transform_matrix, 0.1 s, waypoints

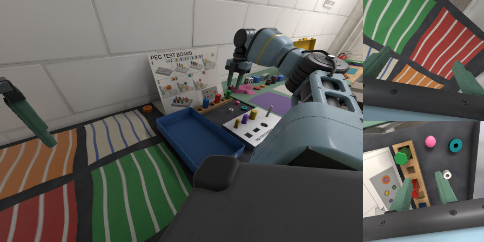R 350 -753 118, 0 0 -100, -94 33 0, 41. L 432 -2 239, 0 0 -100, 0 100 0, 110. Base. Head -54 37. Camera 199 -71 368, 46 -65 -60, -81 -58 0
right matrix: -0.332 -0.943 0.002 0.350 -0.943 0.332 -0.002 -0.753 0.001 -0.003 -1.000 0.118; gripper: 0.041
left matrix: -1.000 -0.001 0.001 0.432 -0.001 1.000 0.000 -0.002 -0.001 0.000 -1.000 0.239; gripper: 0.110
base: 0.000 0.000 0.000
head: -0.951 0.649

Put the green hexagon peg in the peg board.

right matrix: -0.358 -0.934 0.008 0.366 -0.934 0.358 -0.014 -0.780 0.010 -0.012 -1.000 0.115
left matrix: -1.000 -0.001 0.000 0.432 -0.001 1.000 0.000 -0.002 0.000 0.000 -1.000 0.239
head: -0.949 0.650
